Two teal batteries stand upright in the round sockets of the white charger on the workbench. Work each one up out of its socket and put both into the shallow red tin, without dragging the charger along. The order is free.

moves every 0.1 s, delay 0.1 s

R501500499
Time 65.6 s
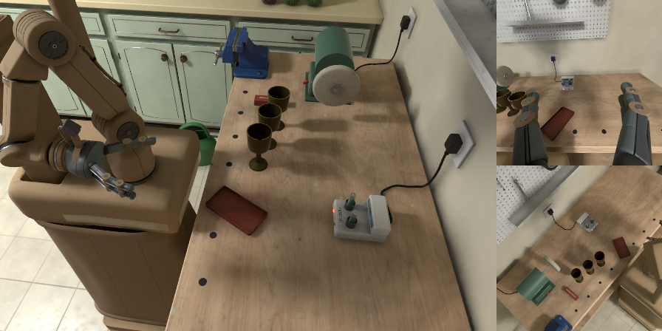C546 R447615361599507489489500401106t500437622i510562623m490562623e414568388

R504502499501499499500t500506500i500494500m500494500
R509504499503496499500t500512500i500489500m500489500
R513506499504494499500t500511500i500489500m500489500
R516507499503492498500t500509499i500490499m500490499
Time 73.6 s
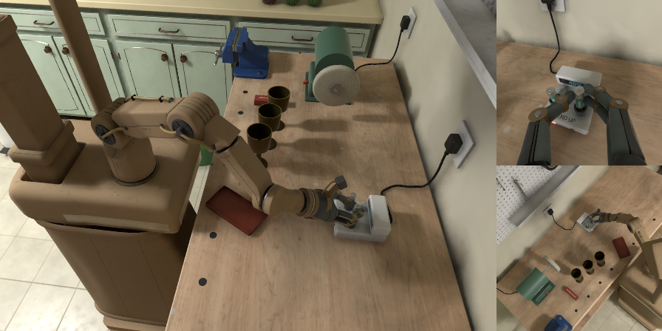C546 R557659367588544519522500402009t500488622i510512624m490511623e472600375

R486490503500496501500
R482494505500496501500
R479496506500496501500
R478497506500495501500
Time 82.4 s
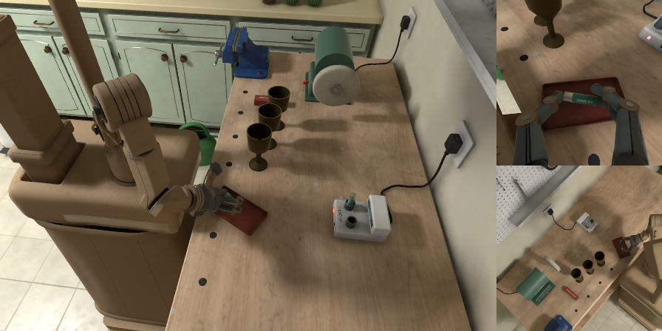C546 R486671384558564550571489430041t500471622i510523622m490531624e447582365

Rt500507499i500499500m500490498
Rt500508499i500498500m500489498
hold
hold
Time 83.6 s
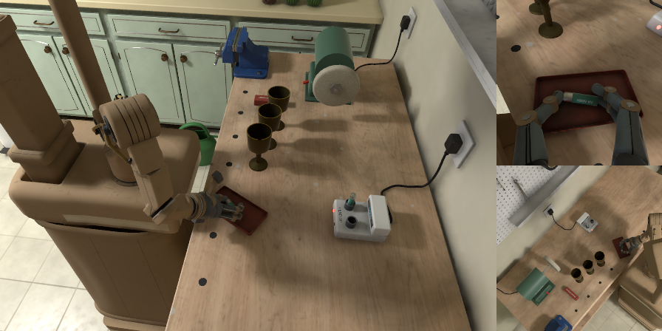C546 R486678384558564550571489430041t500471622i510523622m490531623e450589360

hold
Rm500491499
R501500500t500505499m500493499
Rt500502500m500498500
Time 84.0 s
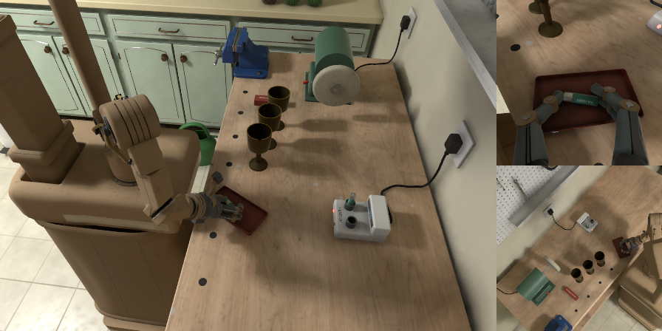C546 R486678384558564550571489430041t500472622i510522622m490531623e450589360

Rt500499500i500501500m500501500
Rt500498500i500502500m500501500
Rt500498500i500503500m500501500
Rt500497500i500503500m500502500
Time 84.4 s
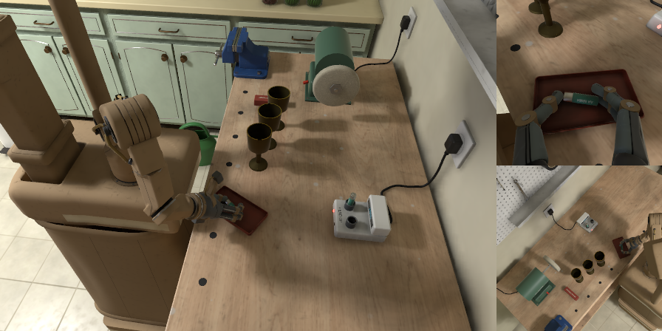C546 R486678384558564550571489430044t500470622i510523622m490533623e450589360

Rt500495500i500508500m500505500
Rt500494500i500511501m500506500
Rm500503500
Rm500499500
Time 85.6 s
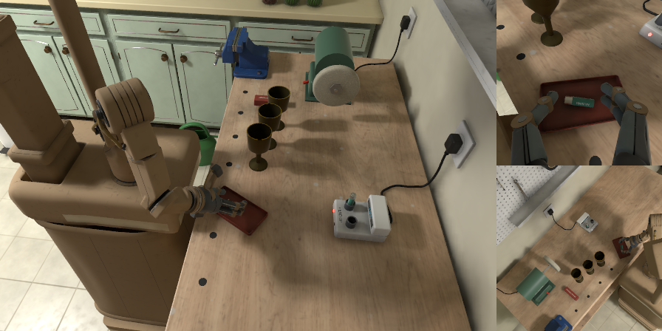C546 R486673384559564549570490429059t500463623i510536623m490537623e448584364

hold
R501500500
R508493499501502499500t500505500i500495500m500495500
R519481496502506498500t500511500i500489500m500489500
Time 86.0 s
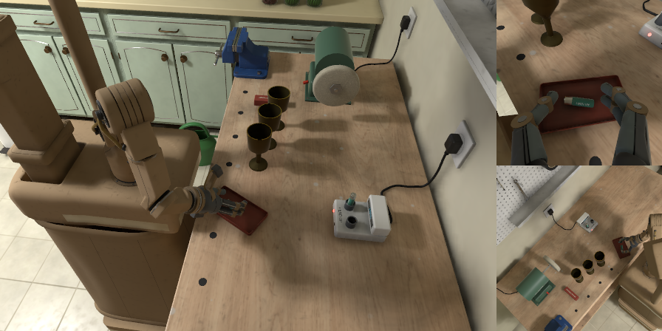C546 R487672384559564549570490429058t500463623i510536623m490537623e448584364

R530475494504510497500t500512500i500488500m500488500
R540477493505512496500t500512500i500488500m500488500
R546482492505513496500t500504499i500497499m500497499
R548486492505513496500t500508498i500494499m500494499
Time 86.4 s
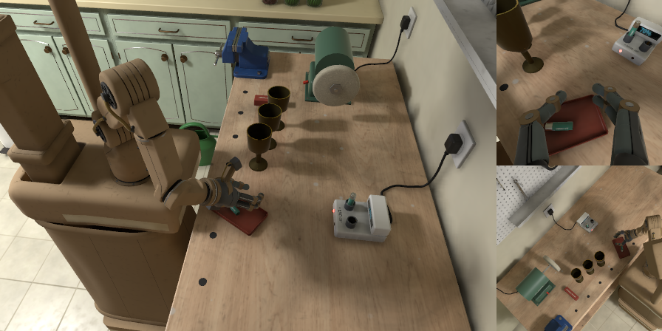C546 R501663381569558543558491419032t500477623i510523623m490524624e449580370

R548489492505513495500t500501500i500499500m500499500
R546492493504512495500t500504500i500497500m500497500
R544495494504511496500t500499500i500499500
R542497494504511497500t500502500i500498500m500498500
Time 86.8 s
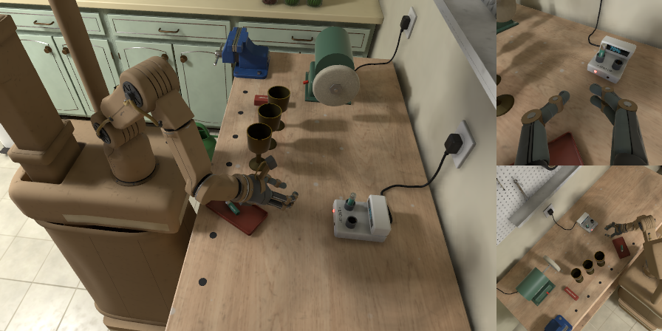C546 R522658378579551534542494410026t500480622i510520623m490521623e456581374

R539499495504511497500t500499500i500499500
R537501497504510497500
R532503498503509497500
R526505499502507497500
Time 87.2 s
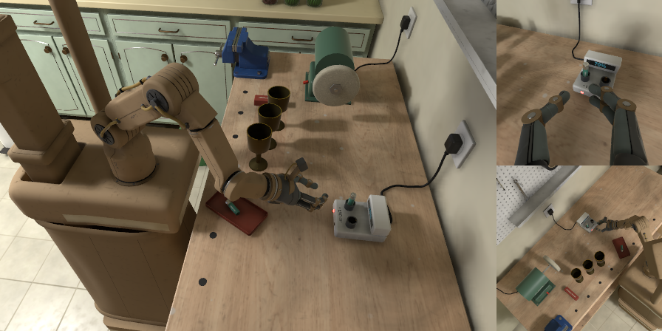C546 R539657377585546525529499404025t500480622i510519623m490520623e464586377

R518505500502505498500
R510504500501503499500
R504502499
R502501499500501500500
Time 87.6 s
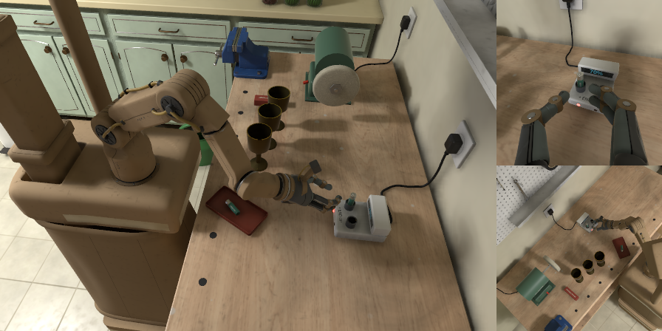C546 R546659377588544520523500403026t500479622i510519623m490520623e468590379

hold
hold
hold
hold
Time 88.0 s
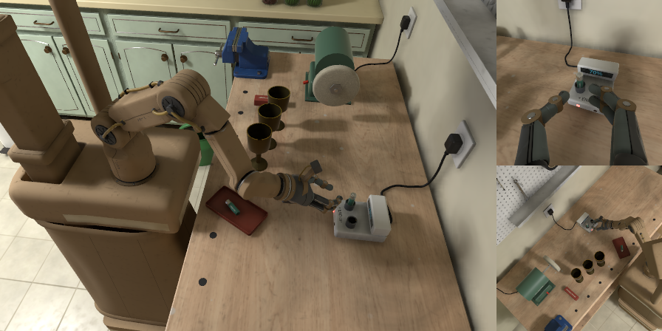C546 R546659377588544520522500402026t500479622i510519623m490520623e468590379

R509505501
R519510503
R523512504
R521511504
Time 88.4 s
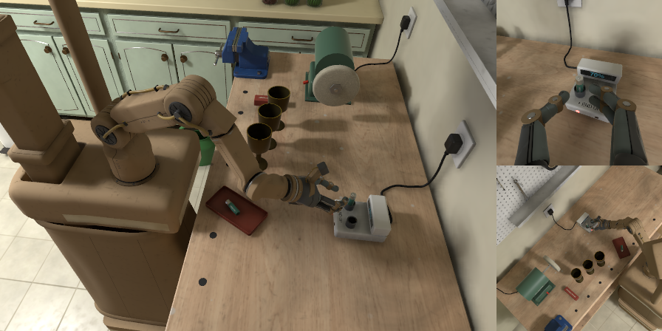C546 R551662378588544520522500402026t500479622i510519623m490520623e471594379

R517508503
R513506502
R508504501
R505503500
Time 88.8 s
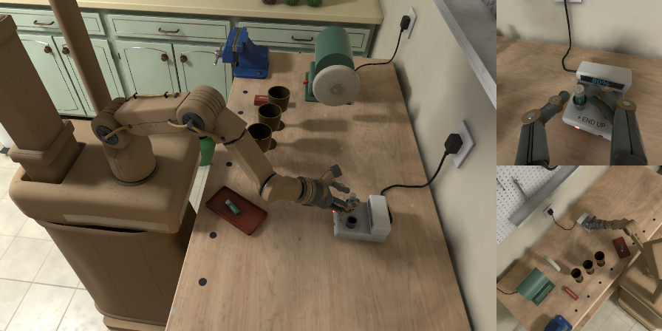C546 R558665380588544520522500402026t500479622i510519623m490520623e475600381

R503501500
hold
hold
hold
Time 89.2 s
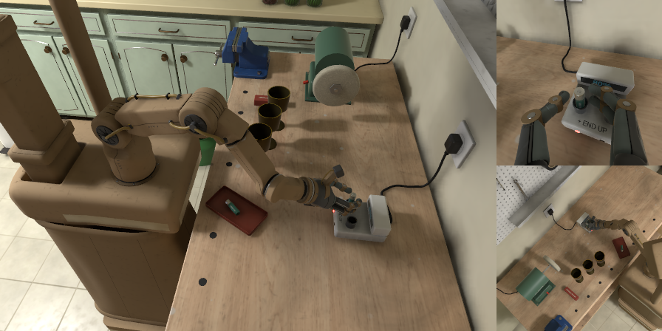C546 R559666380588544520522500402026t500479622i510519623m490520623e476602381

hold
R499501499t500505500i500495500m500495500
Rt500510500m500490500
Rt500504500i500495500m500495500
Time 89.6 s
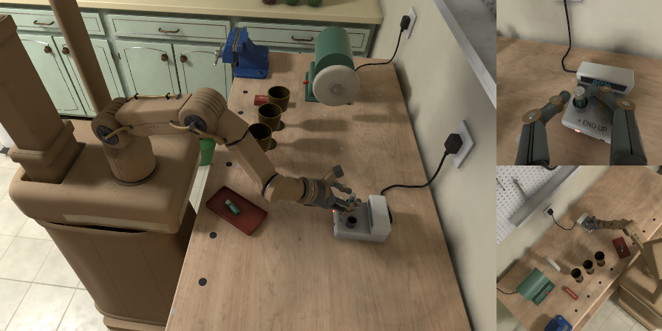C546 R559666380588544520522500402021t500482622i510517623m490518623e476602381

Rt500504500i500495500m500495500
Rt500503500i500495500m500497500
R500500499t500502500i500499500m500498500
Rt500504499i500499499m500497499
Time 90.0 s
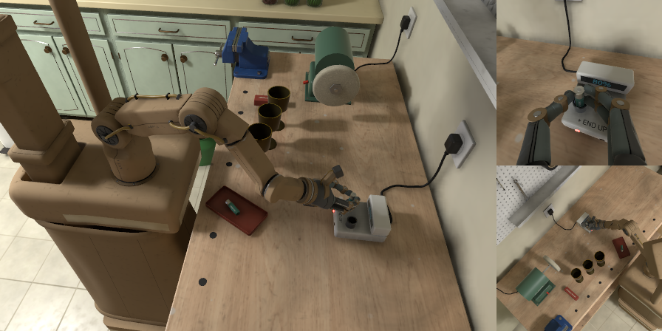C546 R559666380588544520522500402011t500487622i510512623m490512623e476602381

hold
Rt500504499i500497499m500496499
hold
hold
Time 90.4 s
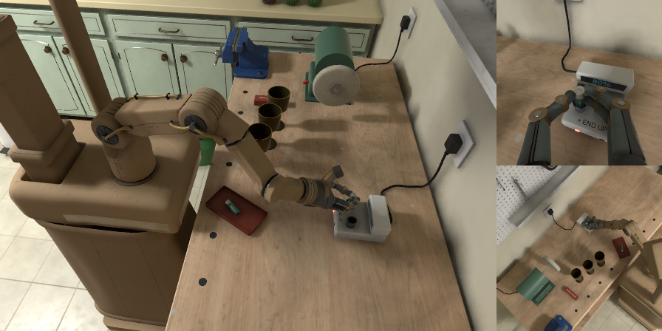C546 R559666380588544520522500402010t500488622i510512623m490512623e476602381

hold
Rt500504498
R500499499
R500496499
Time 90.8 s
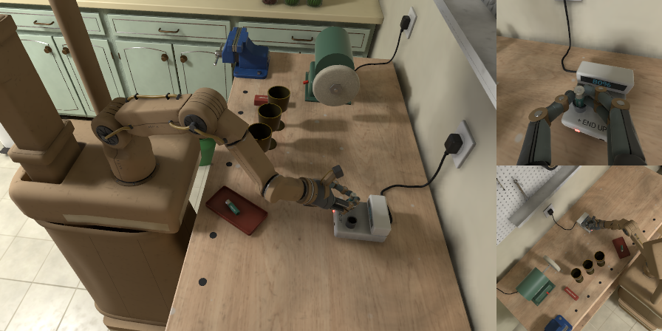C546 R559666380588544520522500402010t500488622i510512623m490511623e476602381

R500491499
R500485499
R499481499
R495483499500499500500
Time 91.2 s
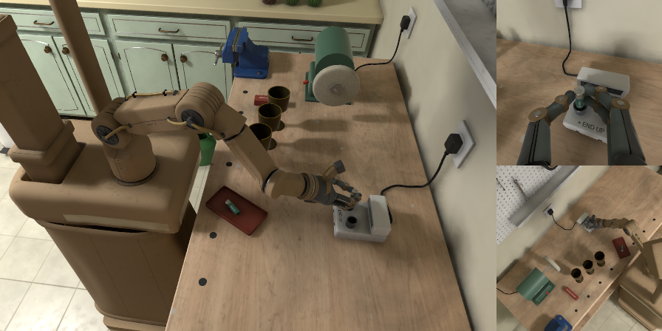C546 R559661380588544520522500402010t500488622i510512623m490511623e475599381

R489485499500497501500
R483489499500496501500
R477494498499495501500
R474497498499495502500
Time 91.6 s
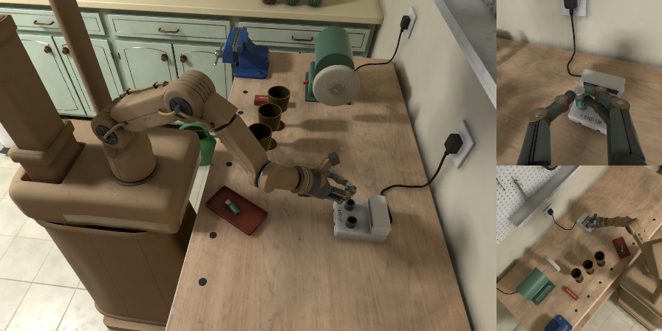C546 R553655380586545523526500403010t500488622i510512623m490511623e471592381

R472499498500495502500
R470502498500494502500
R468504498499494502500
R465505498499493502500
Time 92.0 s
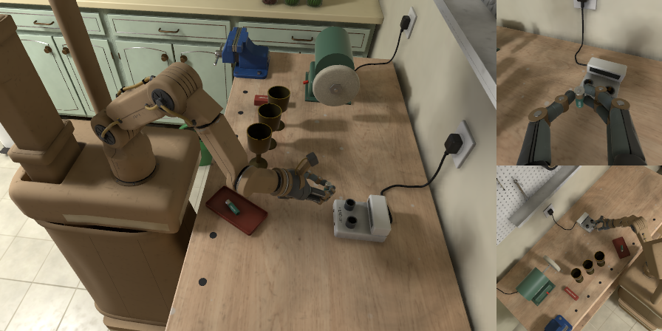C546 R540655379583548529534499406010t500488622i510512623m490511623e465587379

R462507497499492502500
R458509497499492502500
R456512497499492503500
R456514498499491503500
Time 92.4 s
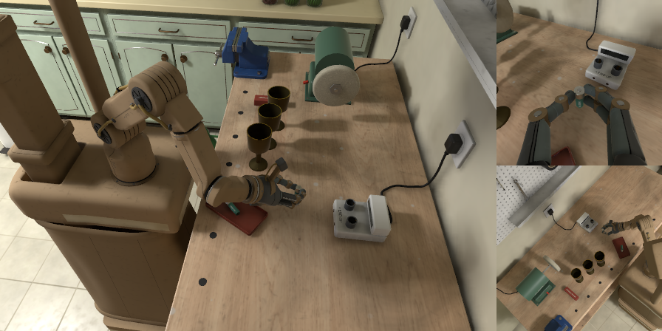C546 R523659379578550537544499410010t500488622i510512623m490511623e459584374

R458516498500491503500
R464517498500492503500
R473516498499494503500
R483512499499496502500
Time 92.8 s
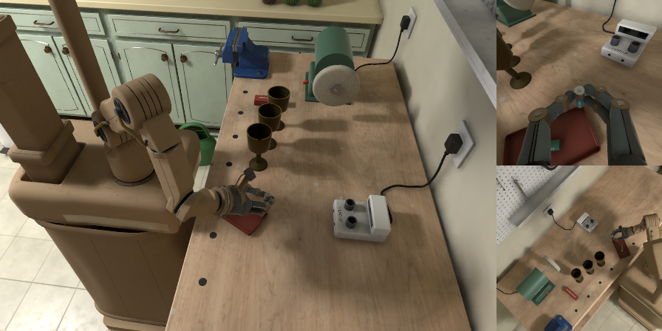C546 R505665378572553545554500416010t500488622i510512623m490511623e454585367

R492508499
R497505499500499501500
hold
hold
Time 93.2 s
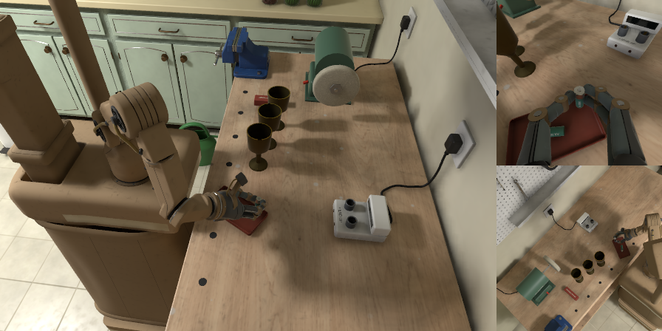C546 R502668378570554547556500417010t500488622i510512623m490511623e453586364

hold
hold
R494498505t500505498i500497499m500494498
R486496511t500506498i500496499
R479495516
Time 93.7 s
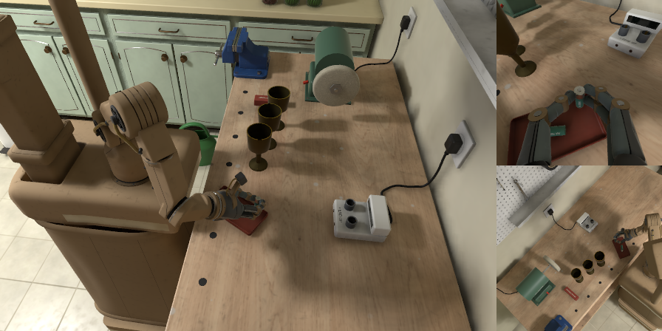C546 R501668379569555547556500417009t500488622i510512623m490511623e452586364

R475496519
R474500519
R481502514
R491501506
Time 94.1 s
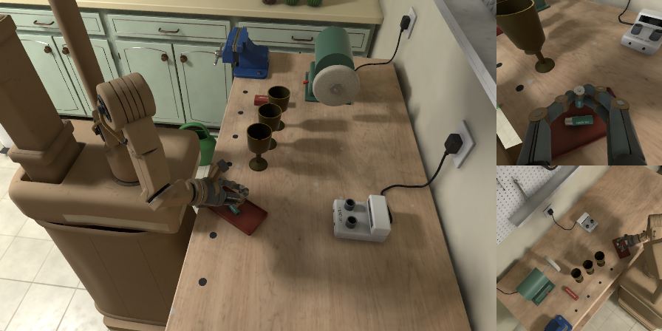C546 R490667387570555546556500417009t500488622i510512623m490511623e448583365

R498501501
hold
R501500499500499500500
R501500499
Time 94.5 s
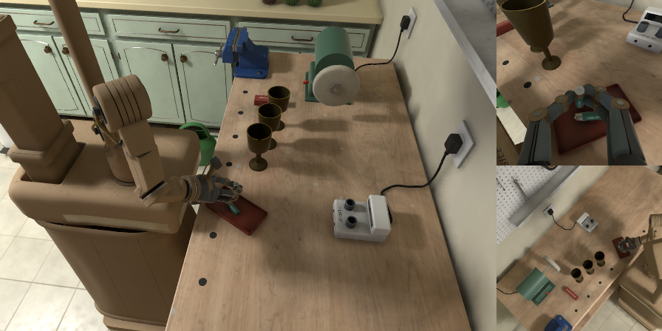C546 R488667389570555547556500417009t500488622i510512623m490511623e447583364

hold
hold
hold
R509501494
R518501487
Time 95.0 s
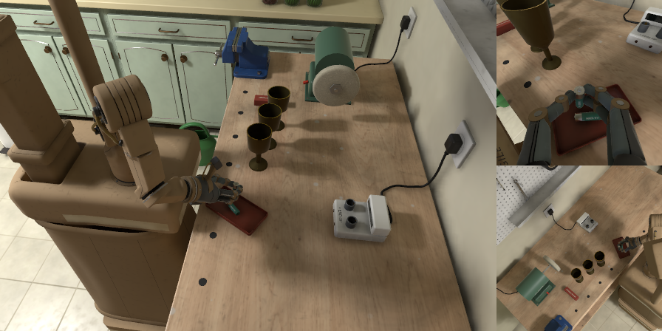C546 R488667389569555547557500418009t500488622i510512623m490511623e447583364

R525502481
R527503479
R524504482
R518506486501501500500
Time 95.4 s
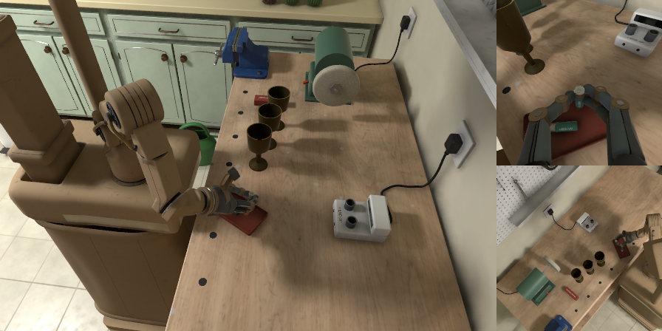C546 R499668381569555548557500418009t500488622i510512623m490511623e451585364

R511510494
R506512499
R502511500
R500508499
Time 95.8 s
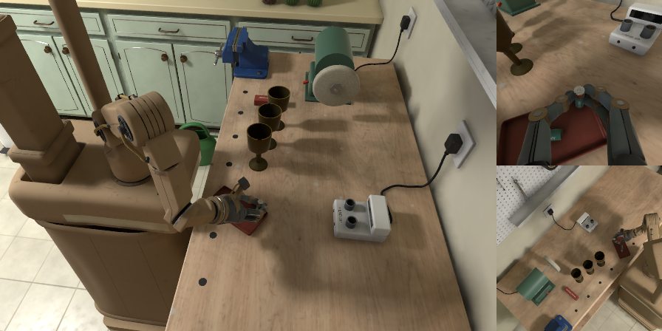C546 R503672379569554548556501417009t500488622i510512623m490511623e455590363

R496504497
R492501494
R490501492
R489503491
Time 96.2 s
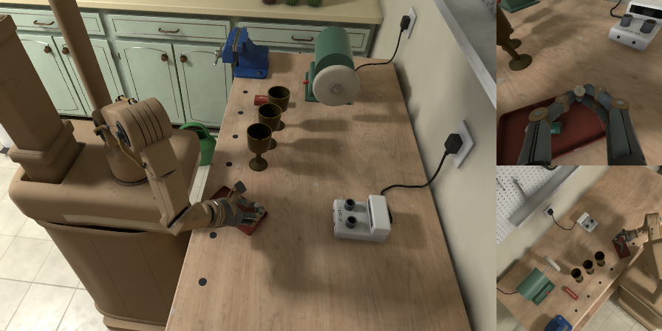C546 R500674377569554548556501417007t500489622i510512623m490509623e454591361

R490505492t500503499m500499499
R491506493i500497499
R493506495t500503499i500496499
R496506496
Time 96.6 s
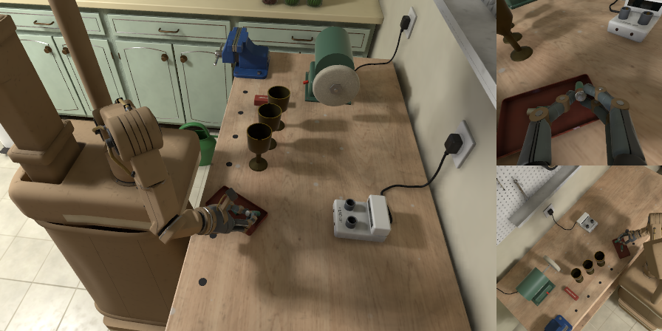C546 R496676374569554548556501417005t500490622i510512623m490507622e451593357

R498504498m500499500
hold
hold
Ri500495498
